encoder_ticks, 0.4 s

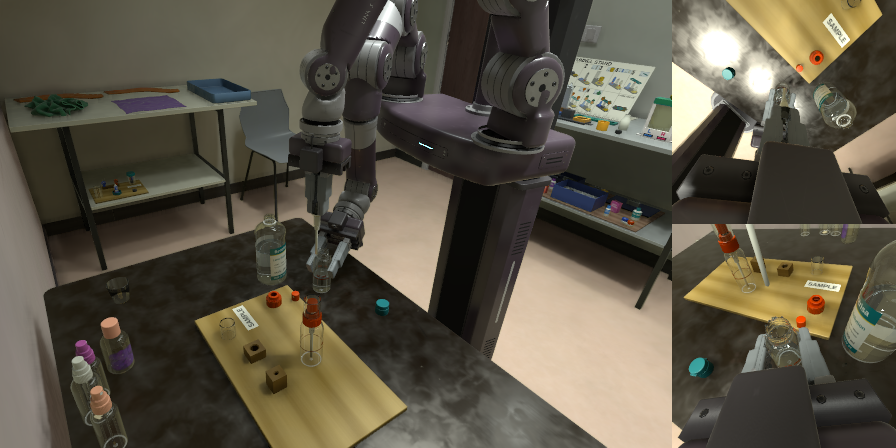R joints -41 53 60 79 0 -77 0, 388 98 55, 68 59 -43, 66 -75 1, 36. L joints -11 20 26 106 -1 28 56, 412 124 211, 2 1 -100, 69 -72 1, 9. Torso joints 727. Base. Camera 673 730 537, -39 -79 -48, -91 42 4
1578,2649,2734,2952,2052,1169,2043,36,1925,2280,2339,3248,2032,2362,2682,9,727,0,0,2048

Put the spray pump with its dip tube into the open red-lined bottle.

1578,2650,2734,2952,2052,1171,2042,28,1862,2256,2358,3288,2033,2332,2728,0,727,0,0,2048
